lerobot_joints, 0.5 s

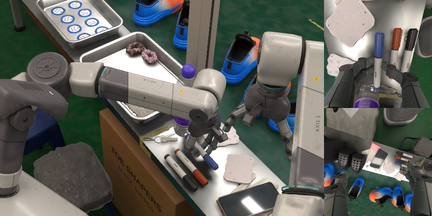R joints 162 56 -108 81 -67 116 116, 583 -348 311, 0 0 -100, 0 100 0, 126, tips 0 -75 146, 12 74 147, -12 74 147. L joints 125 -11 -96 62 104 -88 50, 682 -159 41, 0 0 -100, -93 36 0, 12, tips 0 15 145, 12 -14 146, -12 -14 146. Torso joints 60. Camera -162 -609 1182, 57 40 -72, 59 -81 2
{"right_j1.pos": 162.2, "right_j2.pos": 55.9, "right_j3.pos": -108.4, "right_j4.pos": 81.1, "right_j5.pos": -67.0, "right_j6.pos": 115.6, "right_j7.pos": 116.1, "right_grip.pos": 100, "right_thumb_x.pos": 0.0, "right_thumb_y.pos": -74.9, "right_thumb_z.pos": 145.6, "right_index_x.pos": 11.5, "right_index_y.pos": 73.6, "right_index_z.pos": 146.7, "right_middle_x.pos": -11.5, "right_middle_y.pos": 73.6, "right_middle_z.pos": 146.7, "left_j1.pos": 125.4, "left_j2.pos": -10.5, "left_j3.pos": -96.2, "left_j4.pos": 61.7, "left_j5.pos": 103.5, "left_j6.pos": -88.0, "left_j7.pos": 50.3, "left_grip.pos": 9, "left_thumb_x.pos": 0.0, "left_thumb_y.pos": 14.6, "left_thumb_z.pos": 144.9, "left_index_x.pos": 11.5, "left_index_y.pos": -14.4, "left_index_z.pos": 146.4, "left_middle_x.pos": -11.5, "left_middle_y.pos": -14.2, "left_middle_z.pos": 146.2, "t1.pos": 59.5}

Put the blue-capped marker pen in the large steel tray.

{"right_j1.pos": 161.9, "right_j2.pos": 56.0, "right_j3.pos": -108.5, "right_j4.pos": 81.2, "right_j5.pos": -67.0, "right_j6.pos": 115.4, "right_j7.pos": 116.1, "right_grip.pos": 100, "right_thumb_x.pos": 0.0, "right_thumb_y.pos": -74.9, "right_thumb_z.pos": 145.6, "right_index_x.pos": 11.5, "right_index_y.pos": 73.6, "right_index_z.pos": 146.8, "right_middle_x.pos": -11.5, "right_middle_y.pos": 73.6, "right_middle_z.pos": 146.8, "left_j1.pos": 131.3, "left_j2.pos": 6.6, "left_j3.pos": -93.1, "left_j4.pos": 85.6, "left_j5.pos": 107.1, "left_j6.pos": -90.2, "left_j7.pos": 58.0, "left_grip.pos": 0, "left_thumb_x.pos": 0.0, "left_thumb_y.pos": 0.2, "left_thumb_z.pos": 138.5, "left_index_x.pos": 11.5, "left_index_y.pos": -3.5, "left_index_z.pos": 142.5, "left_middle_x.pos": -11.5, "left_middle_y.pos": -3.2, "left_middle_z.pos": 142.2, "t1.pos": 61.1}
